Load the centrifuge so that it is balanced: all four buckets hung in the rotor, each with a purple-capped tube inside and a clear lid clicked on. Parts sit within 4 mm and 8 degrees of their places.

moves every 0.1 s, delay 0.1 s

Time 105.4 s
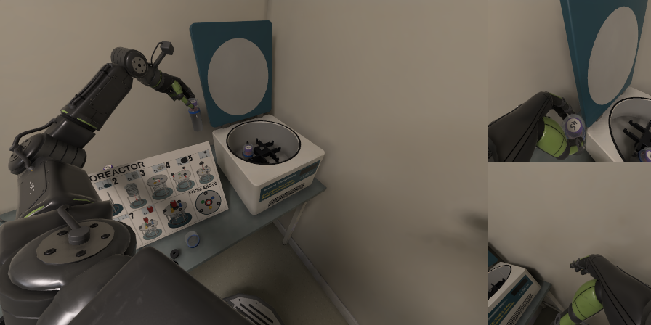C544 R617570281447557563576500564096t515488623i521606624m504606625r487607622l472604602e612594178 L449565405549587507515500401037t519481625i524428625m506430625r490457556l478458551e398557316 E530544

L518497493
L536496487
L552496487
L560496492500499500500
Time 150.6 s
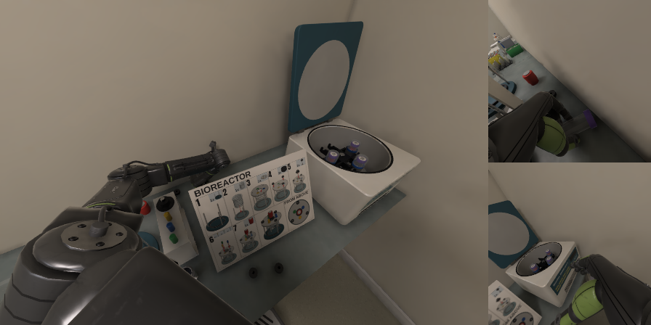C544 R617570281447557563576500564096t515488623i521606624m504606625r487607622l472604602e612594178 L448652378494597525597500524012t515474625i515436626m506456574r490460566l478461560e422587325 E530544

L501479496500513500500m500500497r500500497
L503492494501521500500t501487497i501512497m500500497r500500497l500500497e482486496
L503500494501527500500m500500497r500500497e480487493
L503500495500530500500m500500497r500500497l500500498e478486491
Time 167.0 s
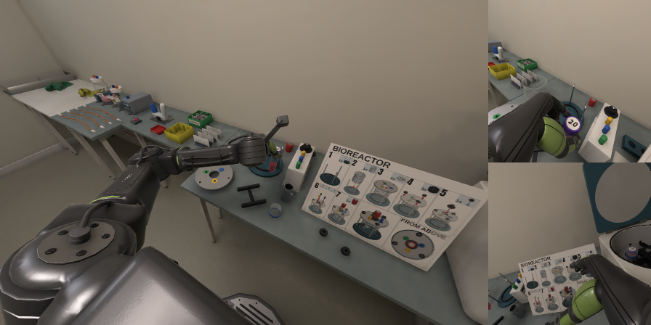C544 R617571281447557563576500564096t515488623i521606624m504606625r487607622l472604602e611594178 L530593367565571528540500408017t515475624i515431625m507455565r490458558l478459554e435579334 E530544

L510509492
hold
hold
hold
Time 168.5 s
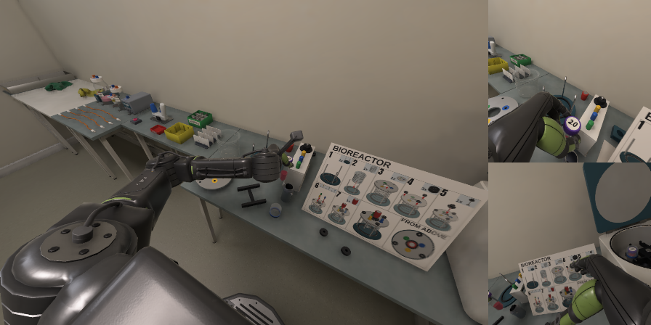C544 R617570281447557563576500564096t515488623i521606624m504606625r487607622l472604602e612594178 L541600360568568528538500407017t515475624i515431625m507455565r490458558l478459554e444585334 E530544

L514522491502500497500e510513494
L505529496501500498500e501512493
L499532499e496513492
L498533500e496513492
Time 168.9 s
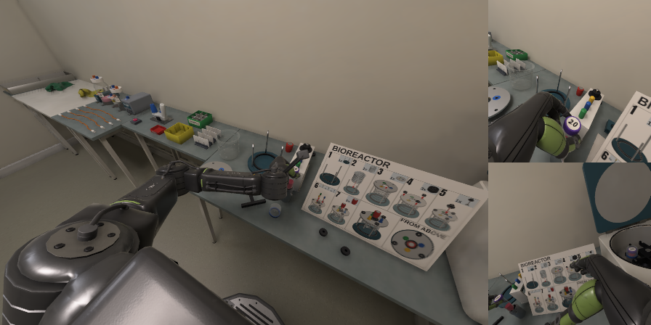C544 R616571281447557563576500564096t515488623i521606624m504606625r487607622l472604602e611594178 L547611357571564530538501407017t515475624i515431625m507455565r490458558l478459554e449591331 E530544

L498532500e497511492
L499530500e498510493
L499523500e499508494
L498517499e500507495
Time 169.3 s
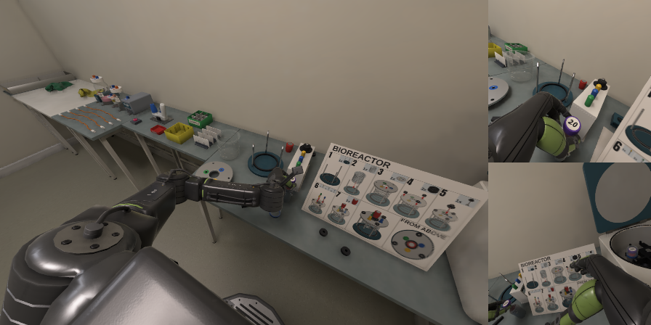C544 R617571281447557563576500564096t515488623i521606624m504606625r487607622l472604602e611594178 L547624357571564530538501407017t515475624i515431625m507455565r490458558l478459554e447596328 E530544

L498508499e500503498
hold
hold
hold
hold
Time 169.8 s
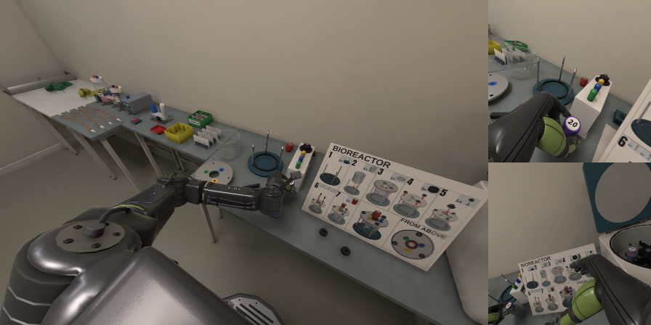C544 R617570281447557563576500564096t515488623i521606624m504606625r487607622l472604602e611594178 L547628357571564530538501407017t515475624i515431625m507455565r490458558l478459554e447598327 E530544

L499498500t500497500i501503500
L499497500t500501500i500501500
Lt500502500i500498500
Lt500504500i500496500
Lt501508500i500491500m500501502r500500502l500500501
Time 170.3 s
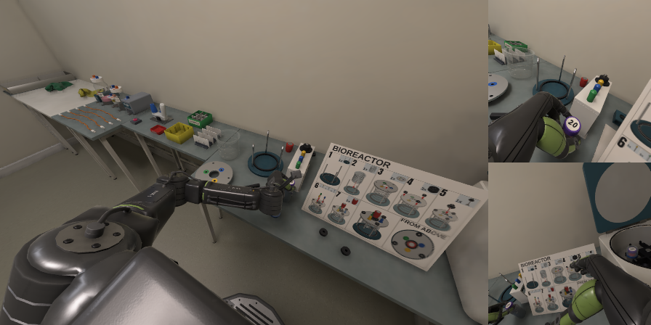C544 R617570281447557563576500564096t515488623i521606624m504606625r487607622l472604602e611594178 L547627357571564530538501407020t515477624i515430625m507455565r490458558l478459554e447597327 E530544

Lt500507500m500501505r500502503l500502503
Lm500500506r500502504
Lt500502500m500500506r500502504l501501503
Ll501501502
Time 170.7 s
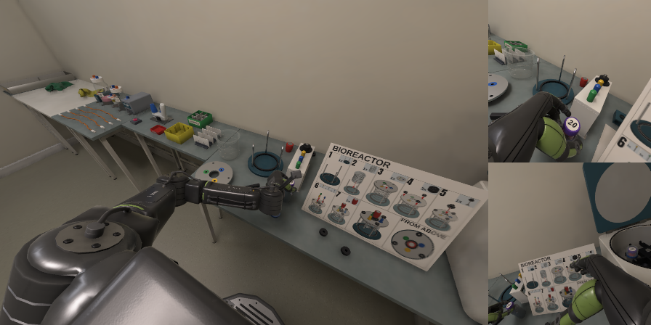C544 R617570281447557563576500564096t515488623i521606624m504606625r487607622l472604602e611594178 L547627357571564530538501407030t515484624i515421625m507456571r490460562l478461556e447597327 E530544

Lr500500502l500500502
Lr500500502l500500502
Lm500500501
Lr500500502
hold
L498496499
L497484497
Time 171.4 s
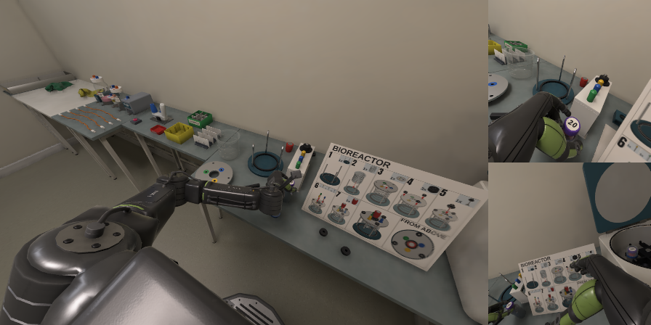C544 R617570281447557563576500564096t515488623i521606624m504606625r487607622l472604602e611594178 L547627357571564530538501407031t515485624i515421625m507456574r490460566l479461559e447597327 E530544

L495474495
L491473491
L490479489e495493504
L493488493
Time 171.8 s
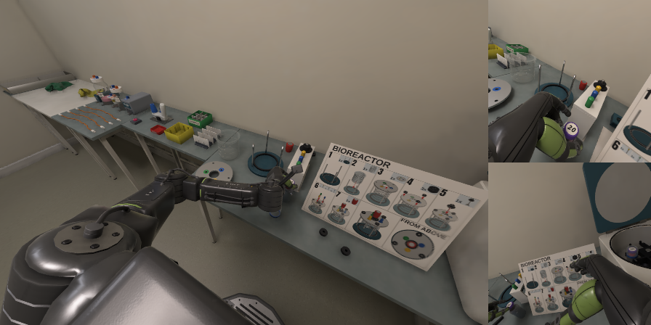C544 R617570281447557563576500564096t515488623i521606624m504606625r487607622l472604602e611594178 L545619355571564530538501407031t515485624i515421625m507456574r490460566l479461559e446596328 E530544

hold
hold
L499499500
hold
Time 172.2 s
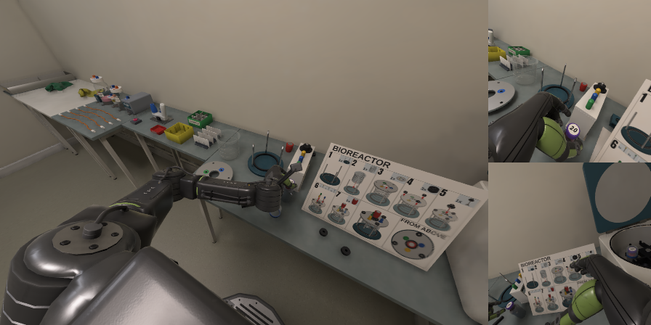C544 R617571281447557563576500564096t515488623i521606624m504606625r487607622l472604602e611594178 L544616353571564530538501407031t515485624i515421625m507456574r490460566l479461559e445594329 E530544

hold
Lt500504501i501495501m499500505
Lt500512502i503486502m498494525
Lt500521500i505481501m498469545
Lt500522498i506483499m496444543
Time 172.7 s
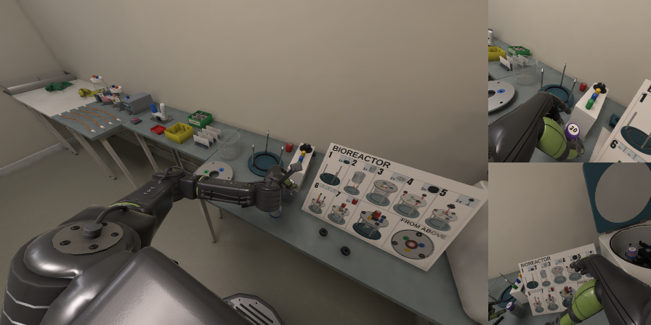C544 R617570281447557563576500564096t515488623i521606624m504606625r487607622l472604602e611594178 L544616353571564530538501407045t515493626i517411627m507455591r490460566l479461559e445594329 E530544

Li506487497m499451524
Lt500508498m503469505
Lm504485499
Lm503492500
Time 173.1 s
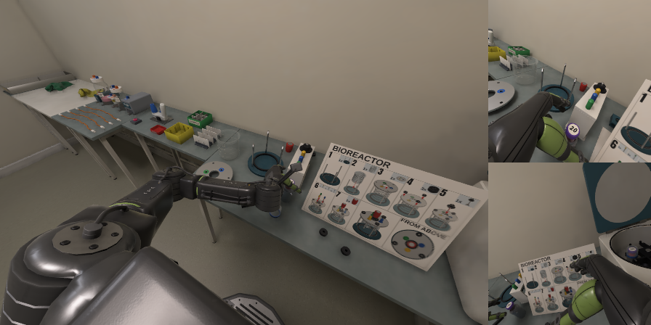C544 R617570281447557563576500564096t515488623i521606624m504606625r487607622l472604602e611594178 L544616353571564530538501407096t515512623i523397625m504400625r490460566l479461559e445594329 E530544

L497500498500501500500t500494501i500506500m501509500
L489505495499505503500t500489501i500510500
L479512492498510506500t500485501i500511500m500512500
L471518488498515508500t500487500i500510499m500512500
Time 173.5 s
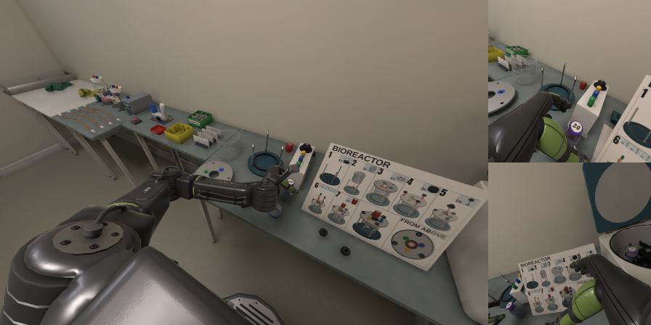C544 R616571281447557563576500564096t515488623i521606624m504606625r487607622l472604602e611594178 L541618352570567525533502406083t515504624i523406626m506406625r490460566l479461559e442594328 E530544

L469522485497518510500t500489500i500504500m500505500
L470525483497518510500t500494500i500505500m500505500e463481496
L474525484498517510500i500502500m500501500
L480520487499514508500t500494500i500504500m500504500r500499498l500500499
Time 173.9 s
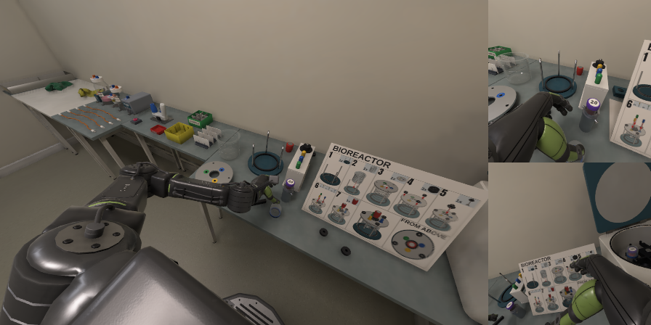C544 R617570281447557563576500564096t515488623i521606624m504606625r487607622l472604602e612594178 L529628345563577506508501400063t515492624i523413625m506413625r490460566l479461559e426587327 E530544

L486514490500510506500t500498500i500501500m500501500r500499500l501500500
L492507494500505503500t500493500i500503500m500504500r500500499l500500499
Lt500502500i500501500m500501500r500500501l500500501
hold
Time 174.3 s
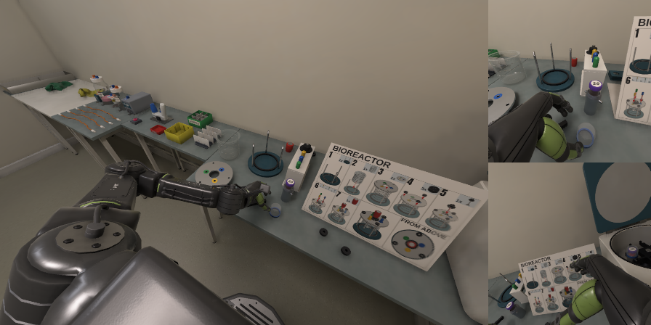C544 R617570281447557563576500564096t515488623i521606624m504606625r487607622l472604602e612594178 L523634341558582498495500400055t515487624i523416625m506417625r491460565l479461559e419584325 E530544

Lm500499500
hold
hold
L504506500
L511516499
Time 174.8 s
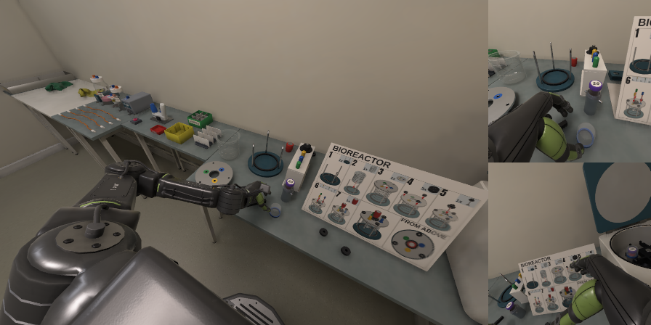C544 R617570281447557563576500564096t515488623i521606624m504606625r487607622l472604602e612594178 L524634341558582498496500400059t515490624i523416625m506416625r490460566l479461560e419584325 E530544

L516523499
L517523499
L514519499
L510514499e513507501
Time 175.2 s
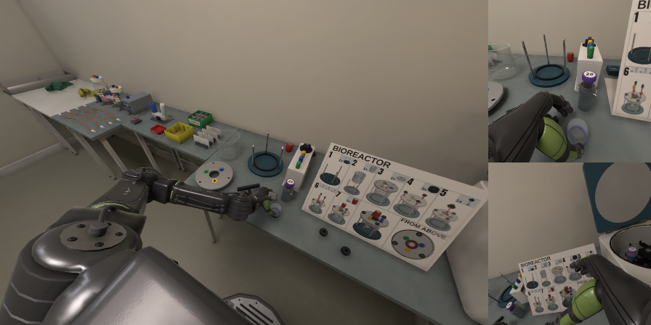C544 R617570281447557563576500564096t515488623i521606624m504606625r487607622l472604602e611594178 L530644341558582497495500400059t515490624i523416625m506416625r490460566l479461560e426591325 E530544

L505508499e508503501
hold
L499499499
hold
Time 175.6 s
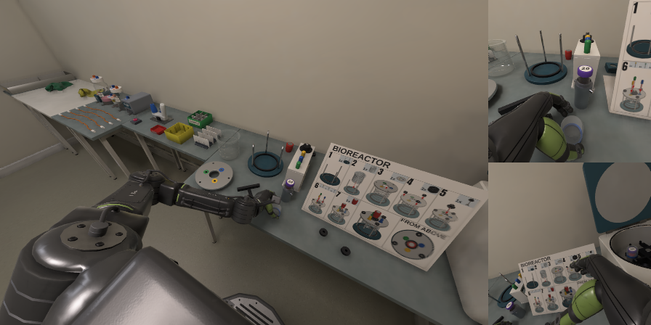C544 R617571281447557563576500564096t515488623i521606624m504606625r487607622l472604602e611594178 L533647341558582498495500400059t515490624i523416625m506416625r490460566l479461560e429593325 E530544

Lt500499500i500501500m500501500
Lt500495500i500505500m500505500
L498500499
L498500499500500501500t500495500i500505500m500505500
L498500499t500496500i500505500m500505500
Lt500496500i500505500m500505500
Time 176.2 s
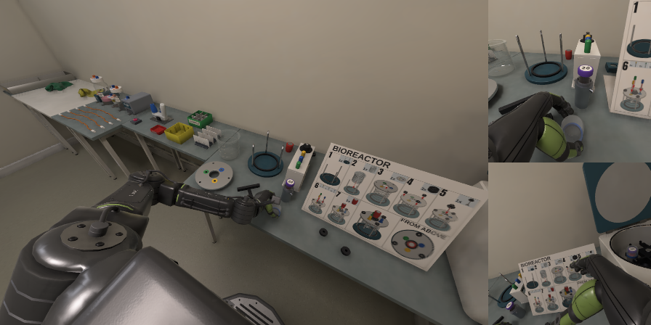C544 R617571281447557563576500564096t515488623i521606624m504606625r487607622l472604602e611594178 L532647341557582498496500400049t515486624i523421625m506421625r490460566l479461560e429593325 E530544

Lt500496500i500505500m500505500
Lt500496500i500505500m500505500
Lt500501500i500505500m500505500
Lt500496499i500502499m500502499
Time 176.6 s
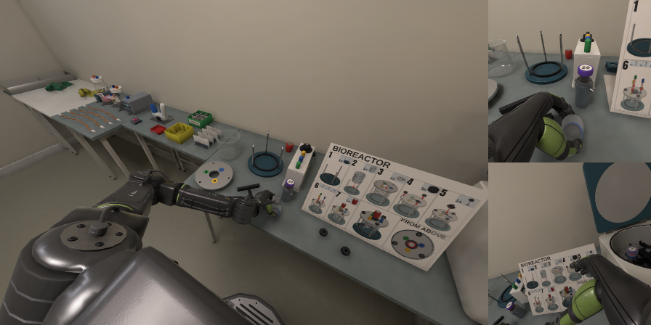C544 R617571281447557563576500564096t515488623i521606624m504606625r487607622l472604602e611594178 L532647341557582498496500400041t515483625i523427626m506427626r490460566l479461560e429593325 E530544

Lt501486498i500504499m500504498r500500498l500499498
Lt501477495i499507498m500507497r500500497l501500497
Lt501477495i499509498m500509497l501500497
Li499511498m500511497r500500497l501499497
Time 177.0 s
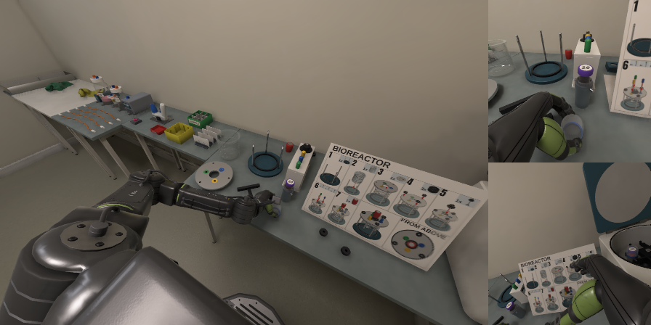C544 R617571281447557563576500564096t515488623i521606624m504606625r487607622l472604602e611594178 L532647341557582498496500400038t515481624i524428625m506427625r491459564l479461558e429593325 E530544

Lm500512497r499500497l501500497
L499490500t502479495l500500498
L498477501500501499500r500500497l500500498
L495466509500504499500
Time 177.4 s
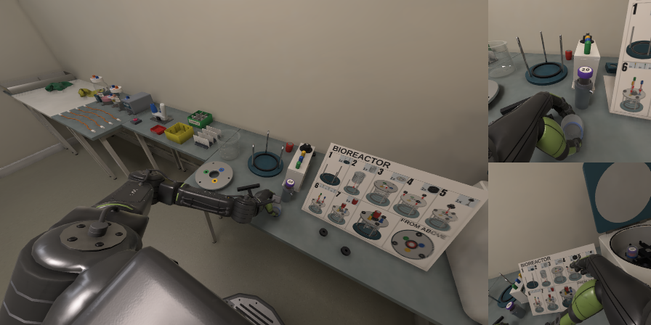C544 R617571281447557563576500564096t515488623i521606624m504606625r487607622l472604602e611594178 L532646341557582498496500400037t515480624i524428625m506428625r490460561l479460555e429593325 E530544

L490461519500508500500r500499497l500499498
L489460526500511500500e480461510
L490460530500513500500
L494462532500514500500r500499498l500499499
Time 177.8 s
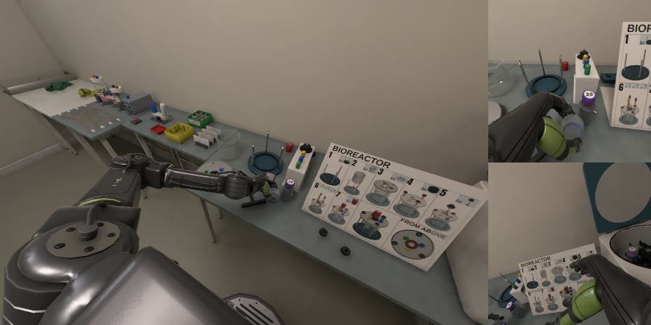C544 R617570281447557563576500564096t515488623i521606624m504606625r487607622l472604602e611594178 L529629349556582490483500401037t515480624i524428625m506428625r490459558l479459552e423581328 E530544

L500464532500514500500
L509469531500513499500
L517474531500512499500r499499499l500499499
L521481525500510500500
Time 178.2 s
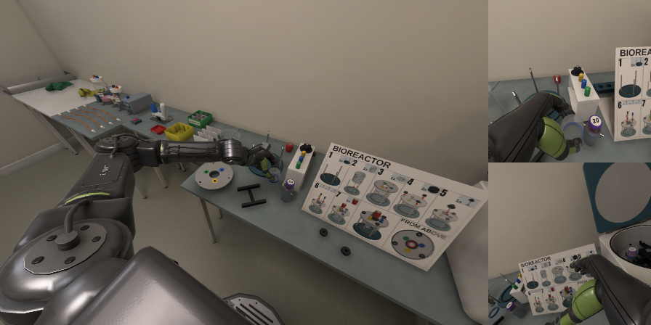C544 R617570281447557563576500564096t515488623i521606624m504606625r487607622l472604602e612594178 L531615363553582479463500407037t515480624i524428625m506428625r490458556l478459551e421568332 E530544

L522488517501509500500
L516495508501506500500e518494508
Le509496504
hold
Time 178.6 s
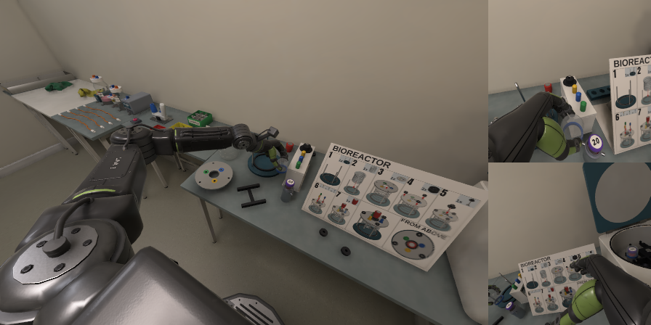C544 R617570281447557563576500564096t515488623i521606624m504606625r487607622l472604602e611594178 L538611369551582473453500412037t515480624i524428625m506428625r489458556l478458551e429564336 E530544

hold
hold
hold
hold
L500500499
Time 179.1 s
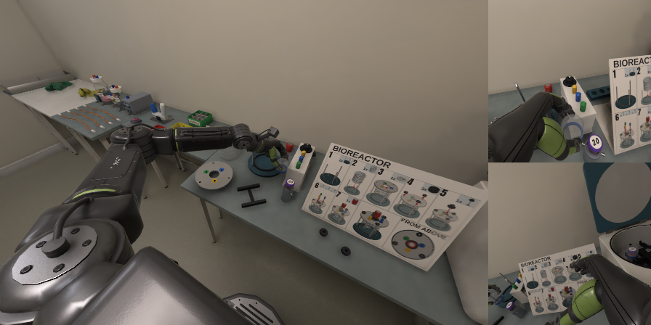C544 R617570281447557563576500564096t515488623i521606624m504606625r487607622l472604602e611594178 L538611369551582474453500412037t515480624i524428625m506428625r489458556l478458551e430563336 E530544

hold
hold
L499499498
L504500491
L510501483
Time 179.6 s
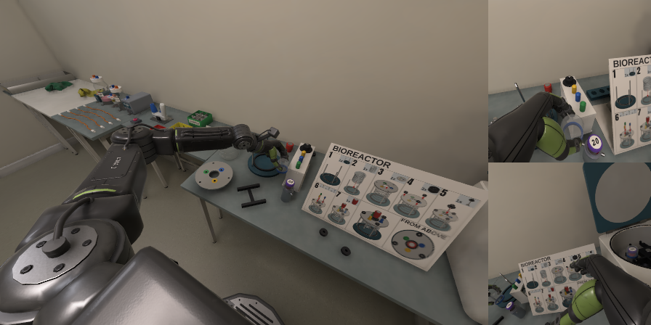C544 R617570281447557563576500564096t515488623i521606624m504606625r487607622l472604602e611594178 L539611369551582474453500412037t515480624i524428625m506428625r489458556l478458551e430564336 E530544

L513503479
L513505480
L511509483
L508513487499500500500
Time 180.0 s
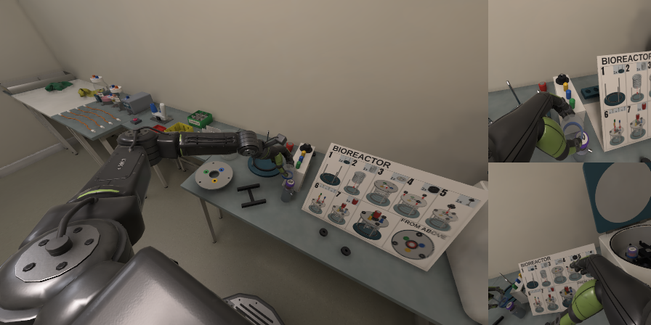C544 R617570281447557563576500564096t515488623i521606624m504606625r487607622l472604602e611594178 L544613362551582474454501411037t515480624i524428625m506428625r489458556l478458551e433566337 E530544

L504515492
L500516497
L499515499
L499515499
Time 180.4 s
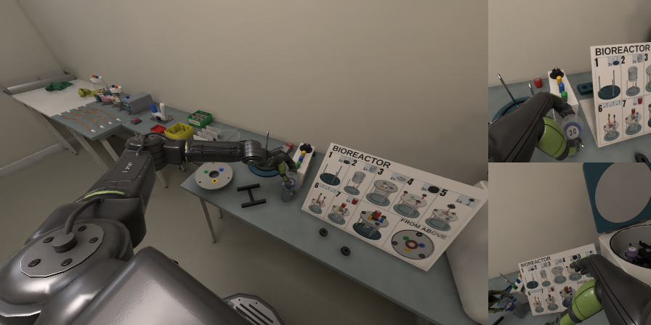C544 R617570281447557563576500564096t515488623i521606624m504606625r487607622l472604602e611594178 L546620358551582473454500411037t515480624i524428625m506428625r489458556l478458551e435570337 E530544

L499515500t503478495r500499500
L498514500
L498508500
L499502499
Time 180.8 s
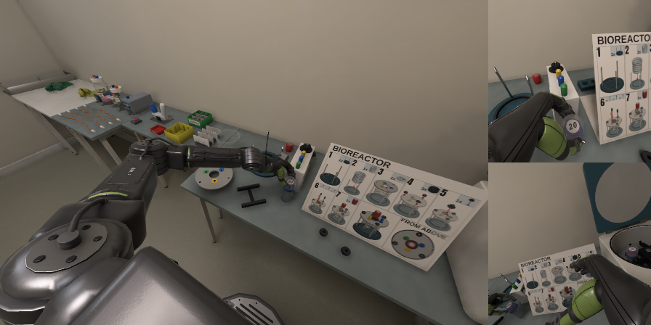C544 R617570281447557563576500564096t515488623i521606624m504606625r487607622l472604602e611594178 L546626358551582473453500412037t516480624i524428625m506428625r490457556l478458551e436574336 E530544

hold
hold
hold
hold
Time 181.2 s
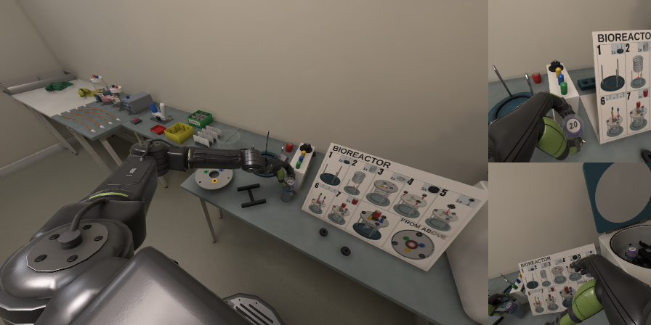C544 R617570281447557563576500564096t515488623i521606624m504606625r487607622l472604602e611594178 L546627358551582473454500411037t516480624i524428625m506428625r490457556l478458551e436574336 E530544

Lt501476494i498512497m499512496
L499502500t502470491i498515496m499515494
L499505500t502469490
L498508499t502469491
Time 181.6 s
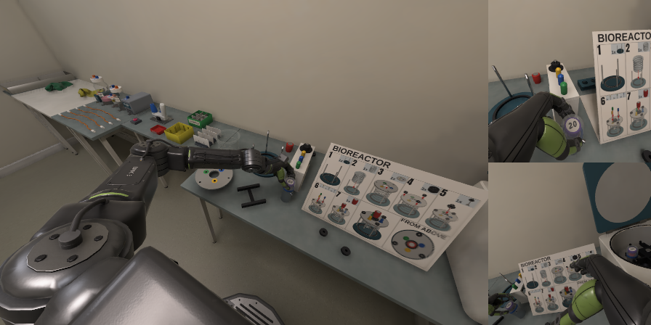C544 R617570281447557563576500564096t515488623i521606624m504606625r487607622l472604602e611594178 L546627358551582473453500412037t517480624i524428625m506428625r490457556l478458551e436574336 E530544

L498510499
L498512499
L498515499
L498517499t499469490m500514496
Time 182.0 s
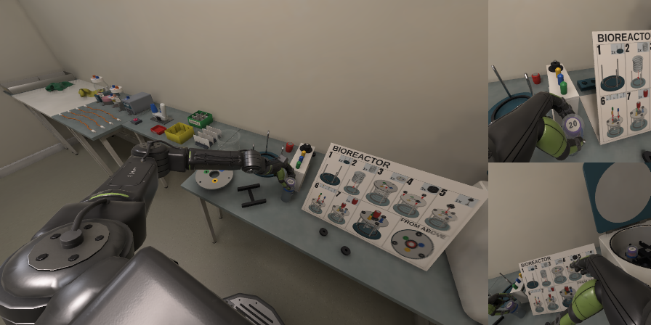C543 R617570281447557563576500564096t515488623i521606624m504606625r487607622l472604602e612594179 L547628359552581474453501412036t519480624i524429625m506429624r490457556l478458551e437575336 E530544

L497519499
hold
hold
hold
R486509507500494500500 L498502498t498471492i498514497m499513497
